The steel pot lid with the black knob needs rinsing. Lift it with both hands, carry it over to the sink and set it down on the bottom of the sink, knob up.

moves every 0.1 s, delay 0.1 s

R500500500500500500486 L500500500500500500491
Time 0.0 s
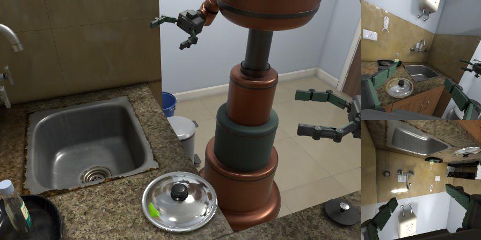C535 R484600530438507422575533443138e596578633 L565597399404507526526501597138e646570467

R499496496501499502500 L491501499499499499500
R498491490503497506474 L477502498496498499482
R497484481505494511500 L459502495493497498500
R495479475507492516474 L444501492491495497484
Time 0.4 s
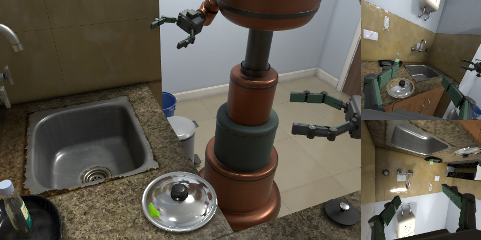C535 R484599528439506421575536445118e596578633 L562597399403508525525502597123e645571467

R495475470508490519500 L436498488490493496500
R496473468508490521478 L433494486489490496486
R498472467508489522500 L435489484489488496500
R499473467508490522477 L438485482490486497486
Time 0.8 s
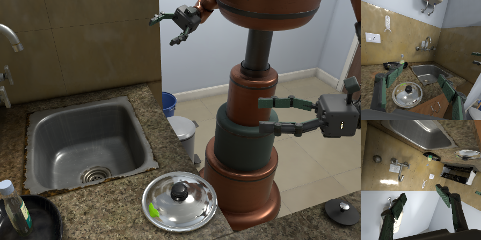C535 R482592519446502416571554456089e588581632 L543597395402514517519512598104e639574467

R500473467508490522500 L443481481491485497500e478513508
R500474467508490522479 L447479481492483497486
R501476467508490522500 L453476482494482497500
R502477468507490521476 L459474483495482497485
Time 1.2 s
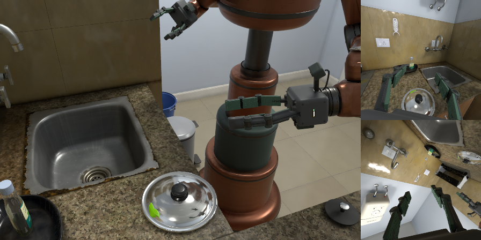C535 R482584509455498411560573468062e577585632 L526592390402518501505520598087e632578469

R503479470507491520500 L465473485496482497500
R503481471506492518481 L471474487497483498488
R503484472506492517500 L477476489499484498500
R503486473506493516500 L481477491500485498500
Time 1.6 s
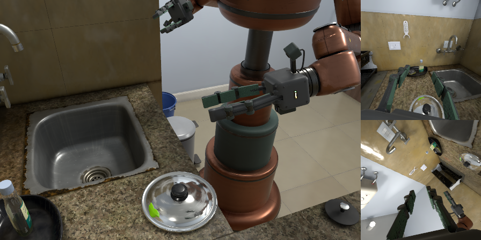C535 R483577500464496407546586479034e565587630 L515584385404522483488524596069e627580471

R503487473506493516500 L484479494501485498500
R504489473506493516500 L487479495502485498500
R504489470506492516500 L489480498503486498500
R504491468506492516500 L491481499504486497500
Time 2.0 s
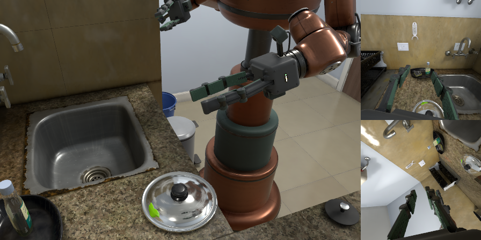C535 R484574491472497404532594488031e556589627 L510578383408524469475523594069e620584475

R505492464507491516500 L492482501505485497500
R505494460508490516500 L493483502506485496500
R505495455509489517500 L494484505508484496500
R505499450511488517500 L494485508510485495500e444506521
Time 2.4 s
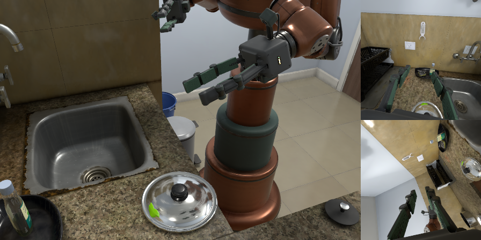C535 R485571480482500402516599497031e544589622 L508573383415529457462520590069e608587481

R505502448512488516500 L495489510512486494500e438503522
R504505450512489514500 L495493511512488494500e436499520
R503504461509492510500 L497496509510491495500e448497516
R502503477506495506500 L498499507e466497510
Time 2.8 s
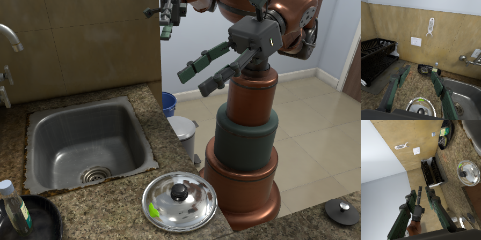C535 R487572465493509401499600509031e528586611 L506569386423539450450512586069e591589488

hold
hold
R501499499
hold
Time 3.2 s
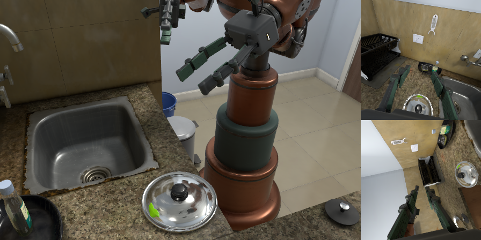C535 R487572461496513401495599513031e523585607 L506569387426543449447509584069e583588491

hold
L500500500
R500500501
R500502501 L500502500e495502501
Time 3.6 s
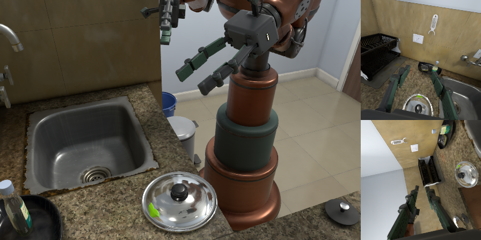C535 R487572460496513401495599513031e522585606 L506569387426543449447509584069e582588491

R500507501e500507500 L500507500e489505504
R500513500e502513499 L500513500e485510506
R500519500e503520499 L500519500e483516507
R500524500e504525498 L500524501e483521506
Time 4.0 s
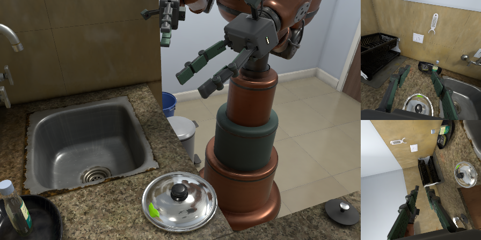C535 R487575460496513401495599513031e523586607 L506572387426543449447509584069e580590492

R500530500e504529499 L500530501e484525507
R500535500e505531499 L500535501e485527509
R500536501e504532500 L500535500e487527507
R500533501e504531499 L500533500e488528505
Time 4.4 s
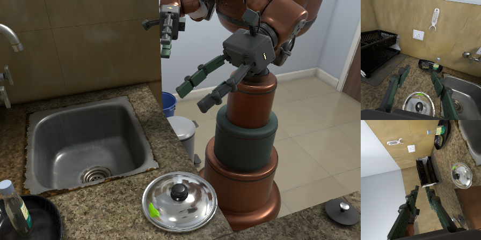C535 R487584460496513401495599513031e524594606 L506581387426543449447509585069e576596494

R500531501e503531499 L500531500e490528503
R501530500e503531498 L500530500e490528502
R501530500e503531499 L500530501e491528502
R500531500e502531499 L500531501e491528503
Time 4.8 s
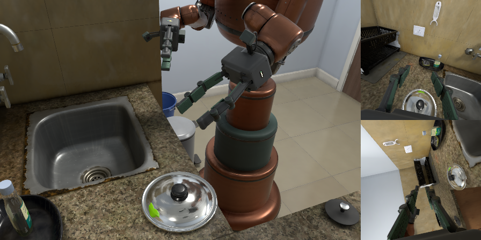C535 R487594461496513401495599513031e525604606 L506590387426543449447509585069e572605496

R500530500e502531499 L500530501e492528502
R500530500e502531499 L500530500e492528502
R500529500e502531498 L500529500e492528501
R500530500e502531499 L500530500e493528501
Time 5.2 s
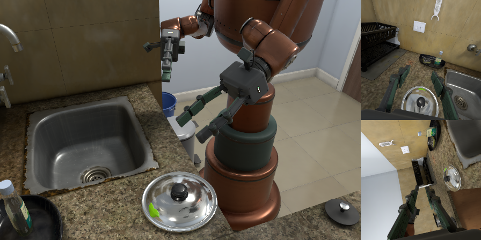C535 R487603460496513401495599513031e525613606 L506600387426543449447509584069e570614497

R500529500e502531499 L500529500e493528501
R500530501e502531499 L500530500e493528501
R500530501e502531499 L500530500e493528501
R500531500e502531499 L500531501e493528502
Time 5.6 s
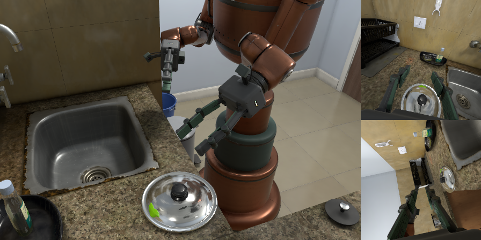C535 R487612460496513401495599513031e526622605 L505609387426543449447510584069e568622497

R500529500e502531498 L500529501e493528501
R500530500e502531498 L500530501e493528501
R500529501e502531499 L500529500e493529500
R500530501e502531499 L500530500e493529500
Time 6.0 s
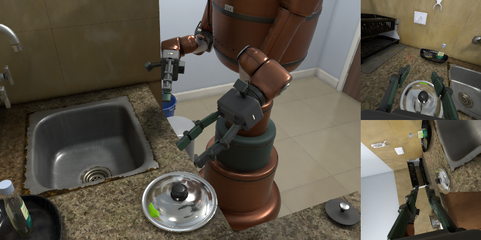C535 R487621460496513401495599513031e527632605 L505618387426543449447509585069e566631498

R500530500e502531499 L500531500e492529501
R500530500e502532498 L500530500e492529501
R500531500e503532498 L500531500e491529501
R500529500e503532498 L500529500e490529500
